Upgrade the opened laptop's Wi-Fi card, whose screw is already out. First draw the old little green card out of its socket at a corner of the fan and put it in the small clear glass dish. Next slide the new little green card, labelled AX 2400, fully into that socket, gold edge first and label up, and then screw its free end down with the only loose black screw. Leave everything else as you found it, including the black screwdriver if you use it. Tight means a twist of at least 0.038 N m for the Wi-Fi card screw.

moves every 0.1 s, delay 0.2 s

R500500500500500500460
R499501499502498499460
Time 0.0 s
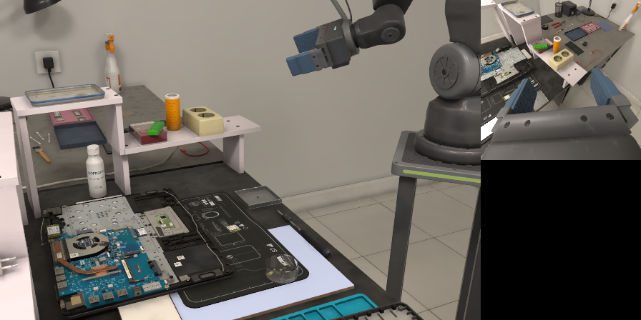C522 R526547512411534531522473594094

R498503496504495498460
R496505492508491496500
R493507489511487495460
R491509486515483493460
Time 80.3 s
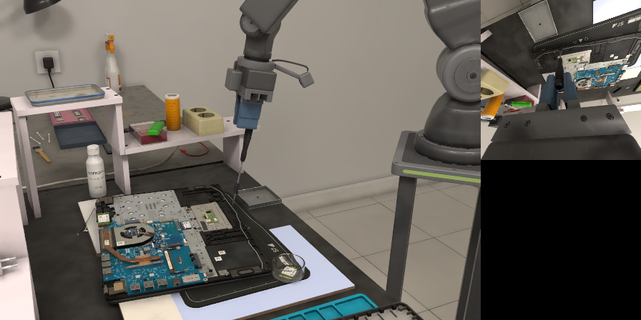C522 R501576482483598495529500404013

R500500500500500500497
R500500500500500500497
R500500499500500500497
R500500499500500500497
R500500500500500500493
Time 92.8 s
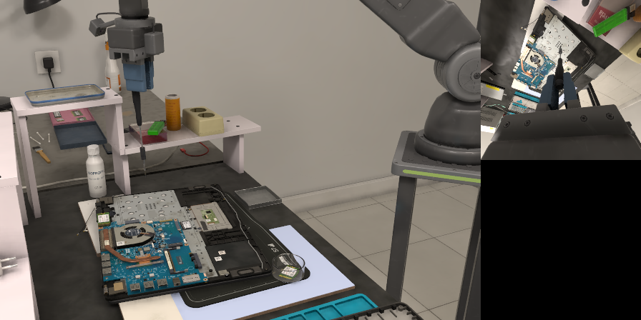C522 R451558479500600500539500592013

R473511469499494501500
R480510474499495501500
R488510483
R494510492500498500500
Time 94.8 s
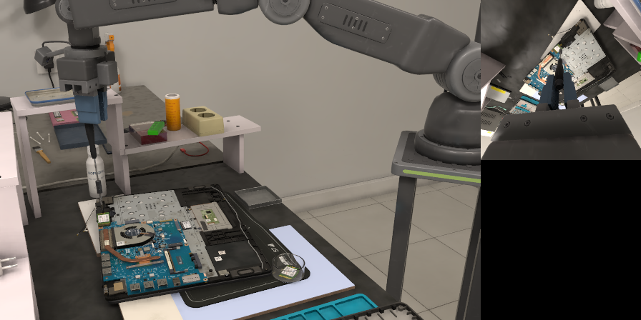C522 R435567463500600500528500596012

hold
hold
hold
hold
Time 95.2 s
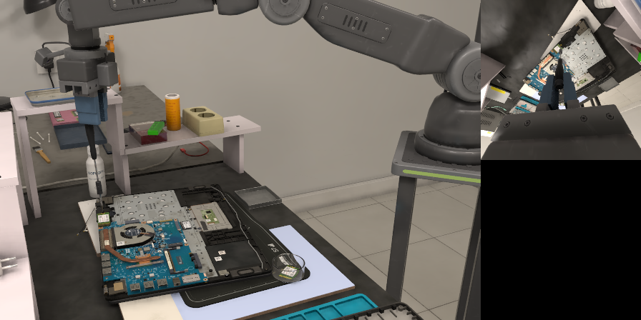C522 R435568463500600500528500596012

hold
hold
hold
R500501500
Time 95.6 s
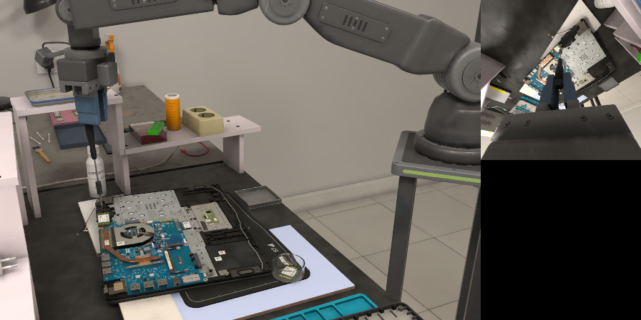C522 R435568463500600500528500596012

R500502500
R500502500
R500502500
R500502500
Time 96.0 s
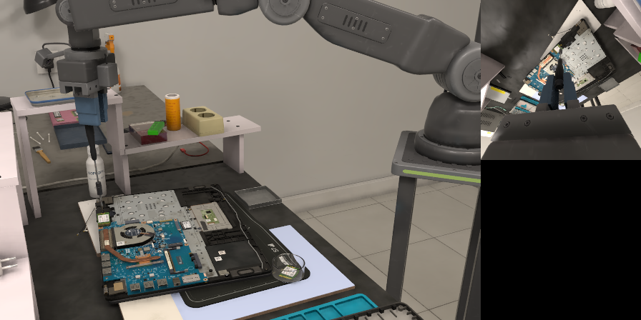C522 R435568463500600500528500596012

R500502500
R500502500
hold
R500502501
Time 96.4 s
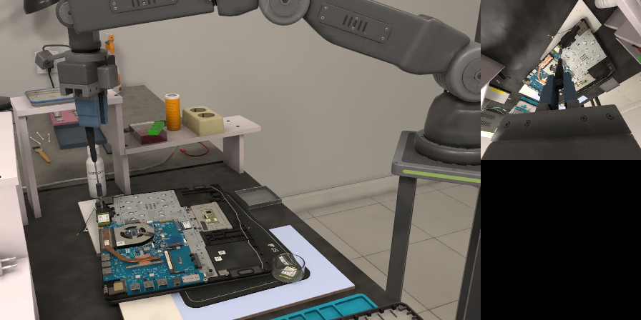C522 R435569463500600500528500596012

hold
R499502501
R499502500
R500502500
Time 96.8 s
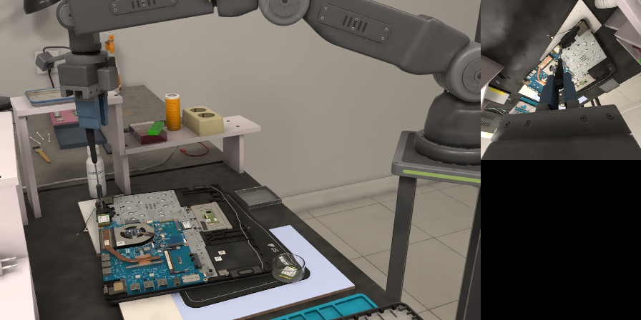C522 R435570464500600500528500596012

hold
hold
R500500500
hold
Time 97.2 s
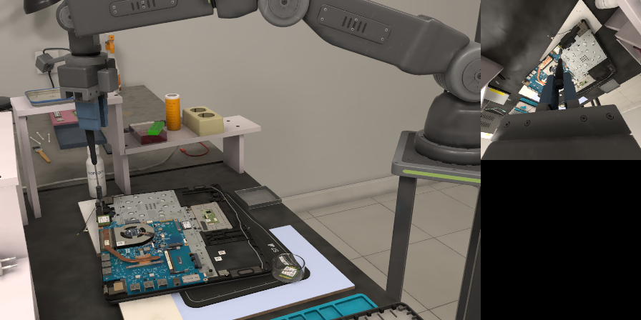C522 R435570464500600500528500596012

hold
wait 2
R500501501
hold
hold
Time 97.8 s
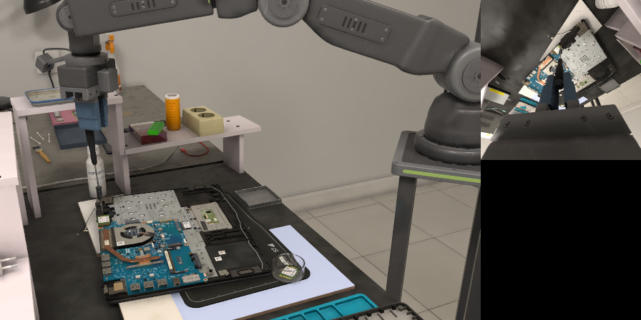C522 R435570464500600500528500596012

hold
hold
hold
hold
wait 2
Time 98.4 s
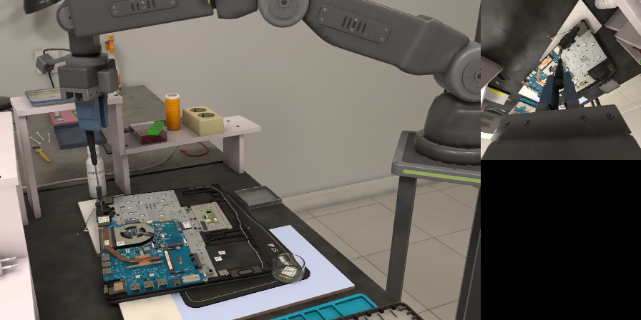C522 R435571464500600500528500596012

hold
R500501500
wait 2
R500501500
hold
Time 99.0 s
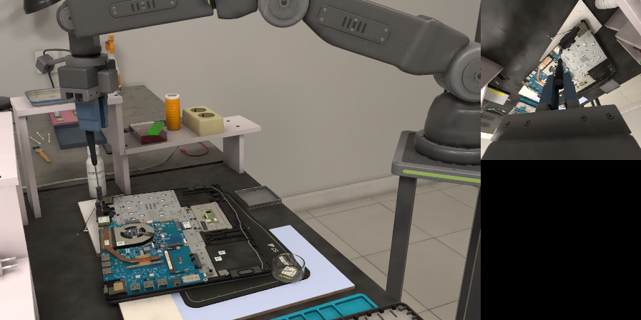C522 R435571464500600500528500596012

R500501500
R500502500
hold
R500500500
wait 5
R500500500500501500500
R500501499500514500500
R499502499500531500500
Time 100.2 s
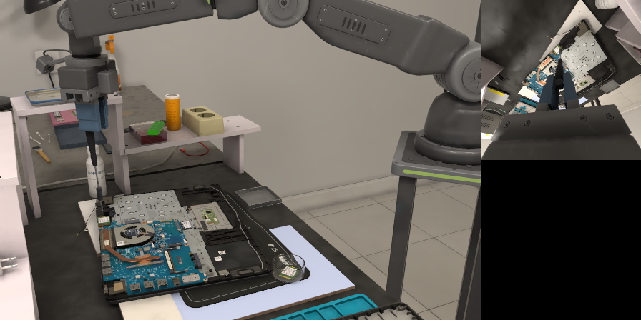C522 R435571464500600500528500596012

R499502498500543500500
R499503498500546500500
R498503498500547500500
R499504499499547501500
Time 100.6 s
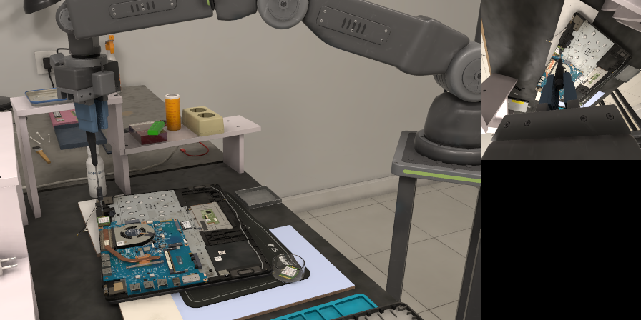C522 R435571463500600500561500579012

R499504499499547501500
R499504499499547501500
R497504499499547500500
R496504499499547500500
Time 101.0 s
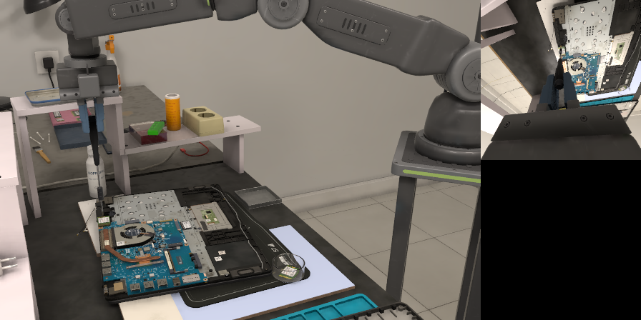C522 R435571463500600500595500532013

R497504499499548501500
R497504500499548501500
R497504500499547501500
R497505501499547501500
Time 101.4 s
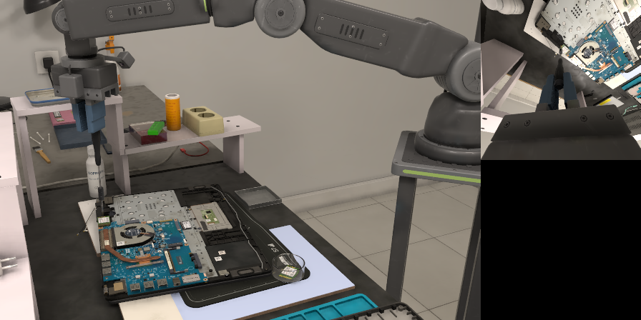C522 R434571463501600501591500458013

R498505501499547502500
R498504502499547502500
R497504502499547501500
R498505502499547501500
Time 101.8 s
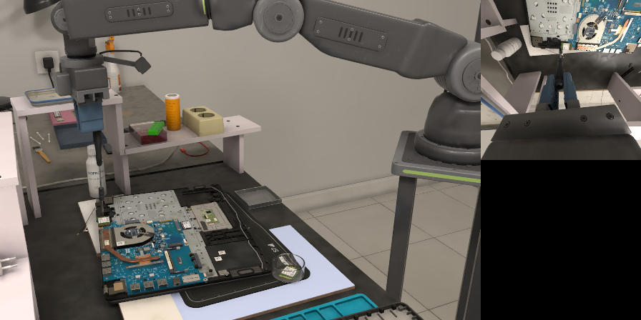C522 R434571463501600501552500414013

R498505501500547501500
R498504501500547501500
R498504501500548501500
R499504501500548501500
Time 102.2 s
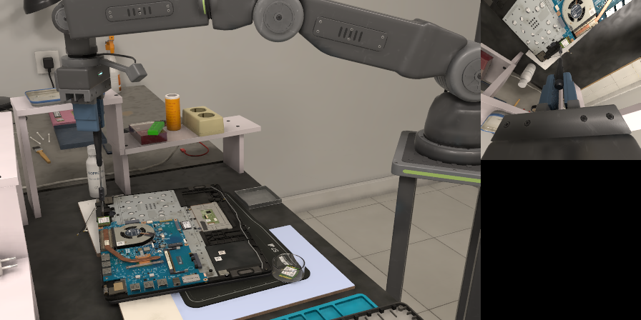C522 R433571464501600500479500402013

R499504501500547501500
R499504501500547501500
R500504501500547501500
R502504501500547502500
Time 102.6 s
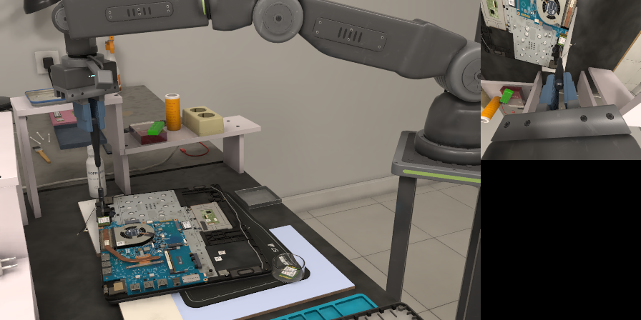C522 R434571465501600500422501437013

R500504501500547501500
R500504500500547501500
R501504500500548501500
R501504500500548501500
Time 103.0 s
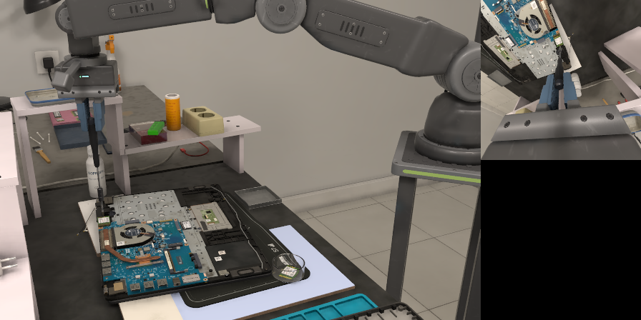C522 R434571465500600500400500499013

R501503499500547501500
R501503499500547501500
R500503498500547501500
R499503498500543500500
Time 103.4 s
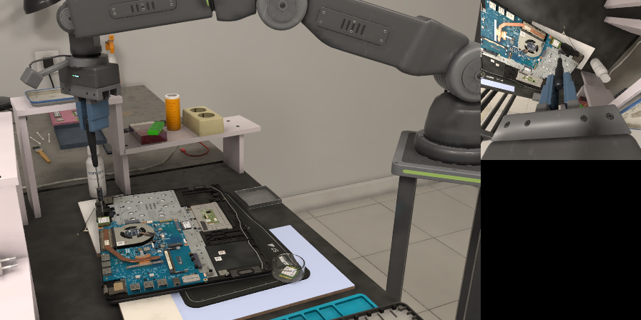C522 R435571465500600500422500562013

R498503499500527500500
hold
hold
R500500500500500500500
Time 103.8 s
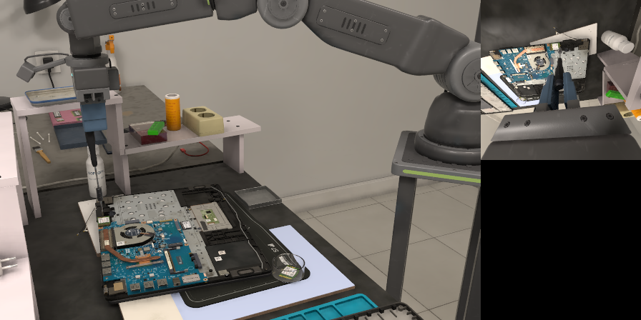C522 R435571464501600500466500594013

R499497500
R499495500500496501500
R499496501500477501500
R499498501500457501500
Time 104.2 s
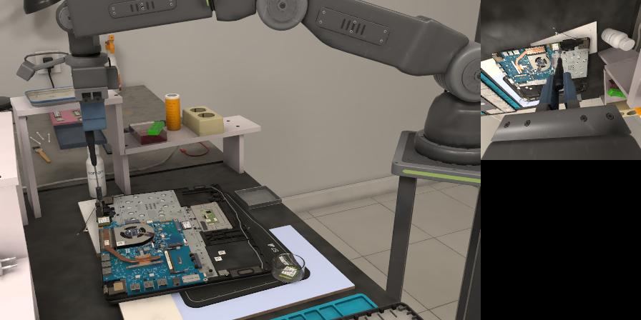C522 R435571465501600500468500595013

R500500502500446501500
R498500501500444500500
R498499501500444500500
R498500501500444500500
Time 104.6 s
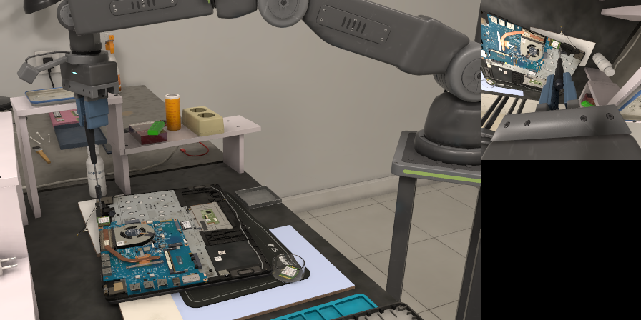C522 R435570465499600500426500567013

R497499500500444500500
R498500498501444500500
R498501498501444500500
R498500499500444500500
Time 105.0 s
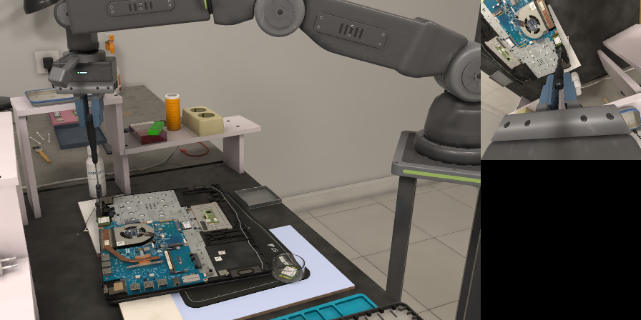C522 R433570465500600500401500483013

R499500499500444500500
R499500498500444500500
R499500498500444500500
R500501498500444500500
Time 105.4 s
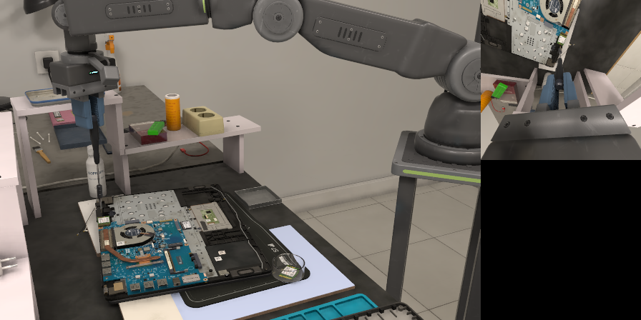C522 R433570465500600500436500423013

R500499498500443500500
R500499498500443500500
R500500499500444500500
R501500499500444500500
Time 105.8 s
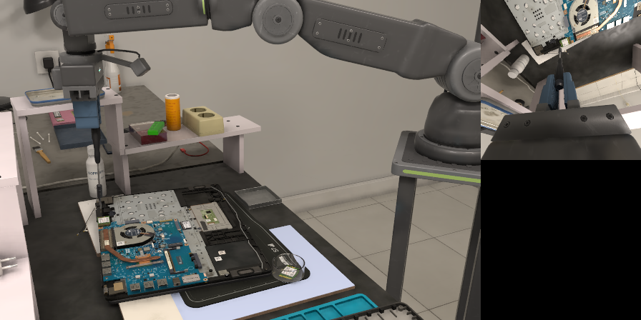C522 R433570464500600500521500402013

R503500498501444501500
R504500497501444501500
R502499500500444500500
R500500500500444499500
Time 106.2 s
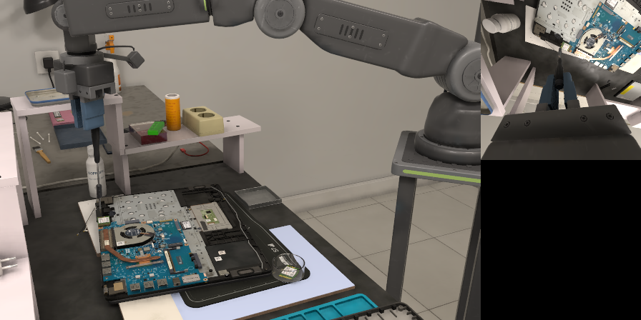C522 R434570463499600500585501448013

R502500501500444500500
R502500500500443500500
R502500502500443500500
R501500502500444500500
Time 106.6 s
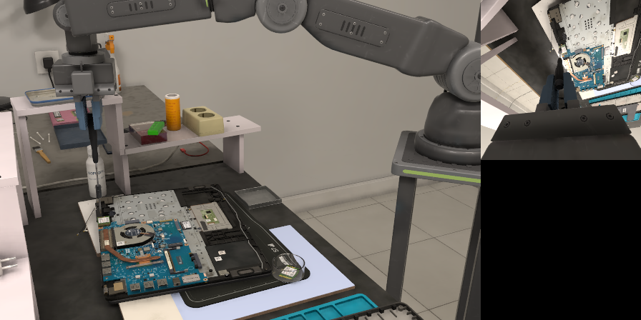C522 R434570463500600500597500525013

R502500502500444501500
R502500502500448501500
R501501500501466500500
R500501499
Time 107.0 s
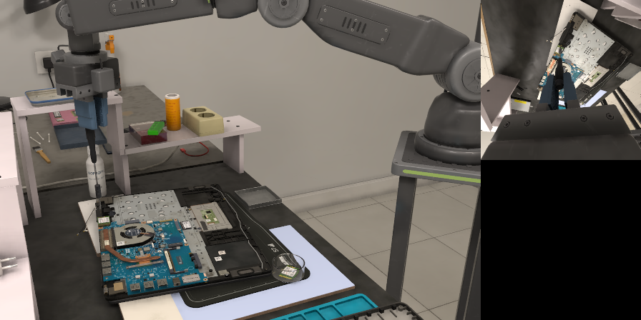C522 R435570464499600499549501587013

R500501499500497500500
hold
R500500501
hold
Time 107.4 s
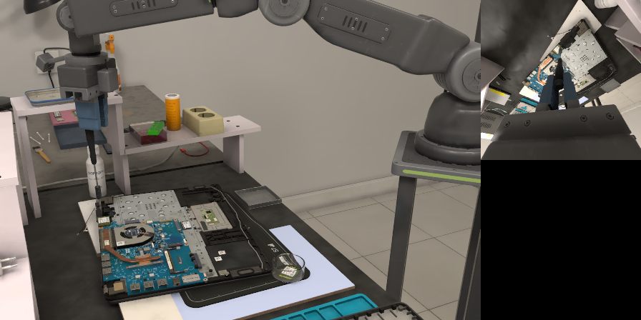C522 R435570463500600500530500596013

hold
R502500500
R503500500
R502500500
R501502500
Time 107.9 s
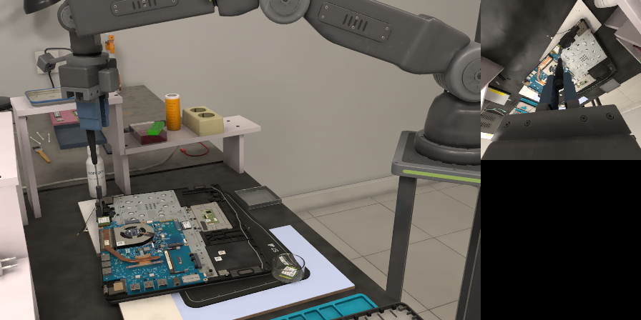C522 R436570464500600500530500596013

R500501500
hold
hold
hold
hold
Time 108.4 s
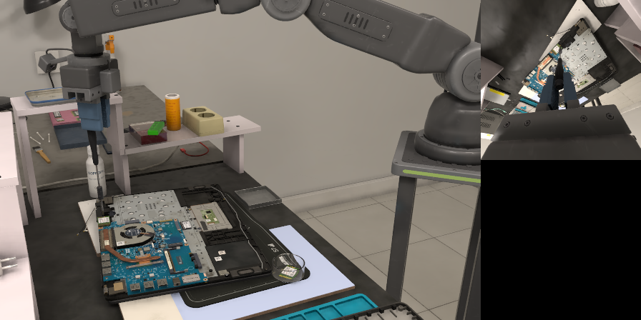C522 R436571464500600500530500596012

R500501500
hold
R500502500
R500502500
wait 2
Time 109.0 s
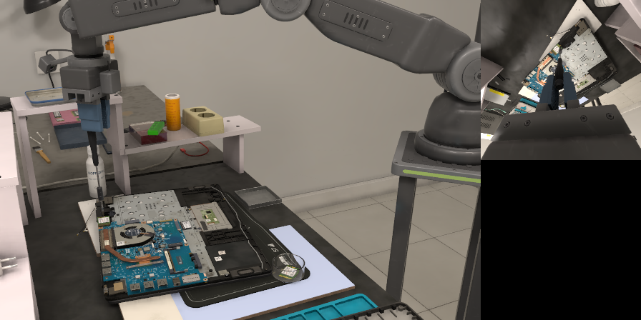C522 R436571464499600500530500596012

R500502499500510500500
R499503498500528500500
R499504498500542500500
R499504499499547500500
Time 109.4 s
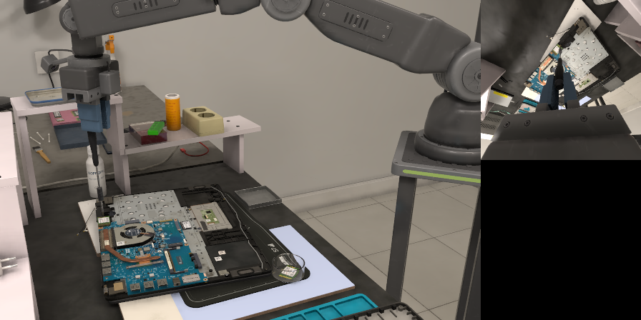C522 R436571464499600500534500594012

R499504500499547500500
R499504498500547500500
R498505498500547500500
R498505498500548500500
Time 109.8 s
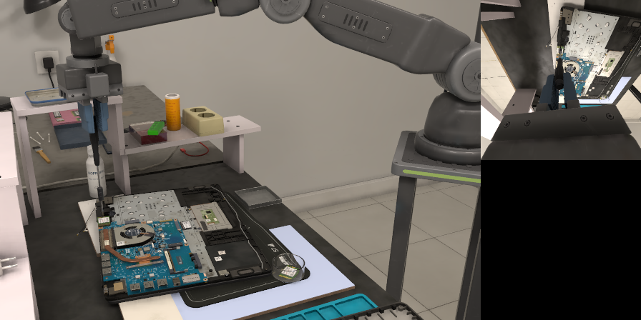C522 R435571463499600500587501550012

R498505500499548500500
R498505501499547500500
R498505501499547500500
R498506502499548500500
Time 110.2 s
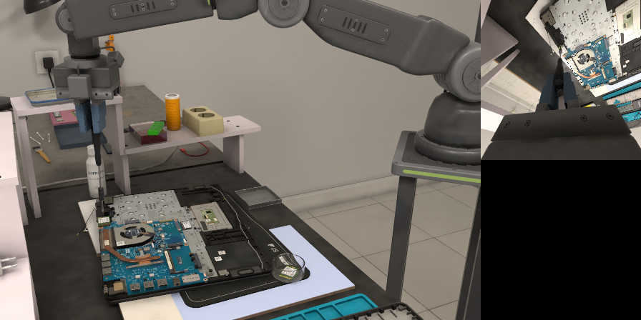C522 R435571463500600500599500485012

R497506500500548500500
R498506501500548500500
R499506501500547501500
R499506503499547501500
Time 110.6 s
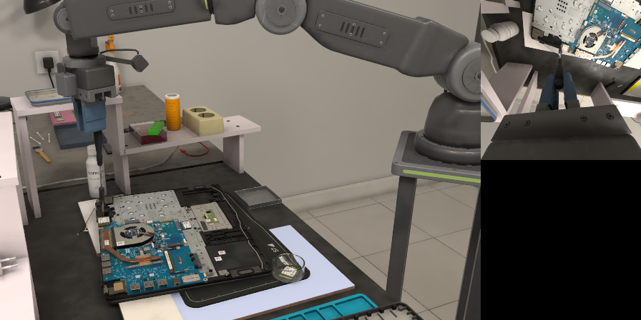C522 R434571463500600500568500426012

R498506501500548500500
R498506502500548500500
R498506502500547500500
R500506502500547501500
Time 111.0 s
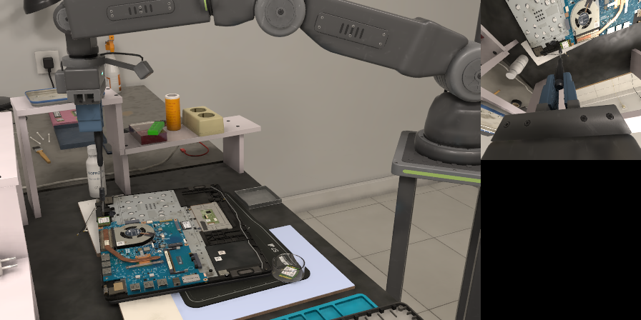C522 R434571464500600500507500400012

R501505502500548501500
R501505502500548501500
R500506502500548500500
R500505500501547500500
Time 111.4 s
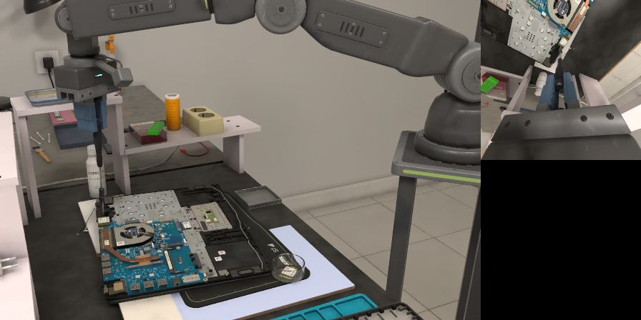C522 R434571465500600499443499418012

R500505500501547500500
R501505502500548500500
R501505502500548500500
R501505500501548500500
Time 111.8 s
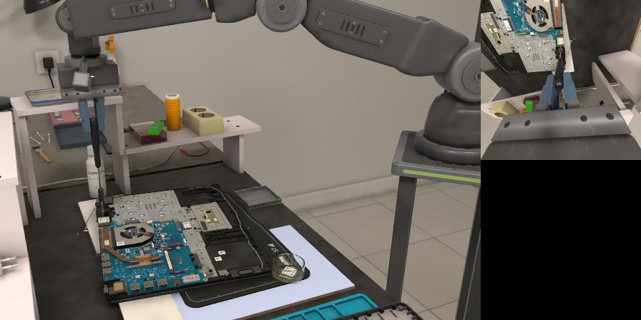C522 R434571465500600500407500463012

R501504500501547500500
R501504500501547500500
R502505501500548500500
R502504499501548500500
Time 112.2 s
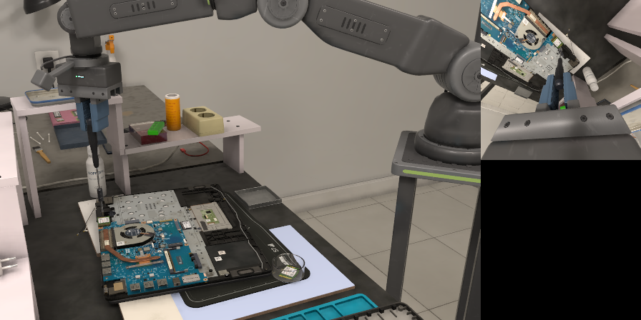C522 R435571465500600499407500537012

R502505499501547500500
R502505498501545500500
R501505500500531500500
hold
